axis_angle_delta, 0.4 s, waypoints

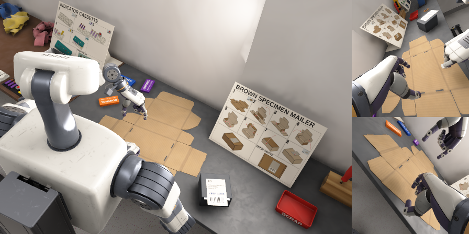R 363 27 27, 11 -7 -99, 98 17 10, 23, tips 16 21 106, 17 74 107, 6 44 73, -10 40 65, -22 39 59. L 519 76 135, -13 -2 -99, -23 97 1, 54, tips 15 0 124, 15 -94 125, 6 -43 74, -10 -40 66, -21 -39 60. Base. Camera -289 -400 1134, 64 23 -73, 39 -92 6

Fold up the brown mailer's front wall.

right position: 0.0 0.0 -0.1; rotation: 0.98 0.19 -0.02 0.2; gripper: 2.8; thumb: 0.0 -0.4 0.0; index: 0.0 0.3 0.1; middle: 0.0 0.0 0.1; ring: 0.0 0.0 0.1; little: 0.1 0.0 0.0
left position: -0.2 -2.5 -8.1; rotation: -0.06 0.03 -1.00 7.9; gripper: 5.4; thumb: 0.0 0.0 0.0; index: 0.0 0.1 0.0; middle: 0.0 0.0 0.0; ring: 0.0 0.0 0.0; little: 0.1 0.0 0.0
base: 0.0 0.0 0.0
